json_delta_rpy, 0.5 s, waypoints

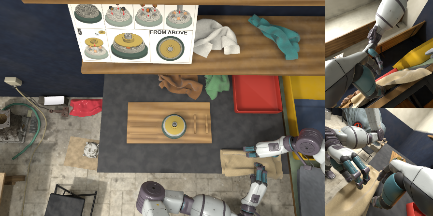R 619 -50 92, -1 0 -100, -23 97 0, 59, tips 21 19 153, 30 98 155, 6 98 154. L 540 -71 44, 84 -5 -54, -54 4 -84, 44, tips 21 -26 153, 30 -90 154, 6 -90 154. Base. Camera 458 383 1209, 25 5 -97, 19 -98 0

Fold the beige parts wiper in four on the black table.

{"right": {"position": {"x": 0.0, "y": 0.1, "z": 0.2}, "grip": 0.50, "thumb": {"thumb_x": 0.1, "thumb_y": -0.3, "thumb_z": 0.0}, "index": {"index_x": 0.0, "index_y": 0.1, "index_z": 0.0}, "middle": {"middle_x": 0.0, "middle_y": 0.1, "middle_z": 0.0}}, "left": {"position": {"x": 4.0, "y": 0.8, "z": 0.5}, "rotation": {"roll": 0.1, "pitch": -0.6, "yaw": 0.0}, "thumb": {"thumb_x": 0.1, "thumb_y": 0.3, "thumb_z": 0.0}, "index": {"index_x": 0.0, "index_y": 0.3, "index_z": 0.0}, "middle": {"middle_x": 0.1, "middle_y": 0.5, "middle_z": 0.0}}, "base": {"forward": -0.2, "left": 0.0, "turn_left": 0.0}}
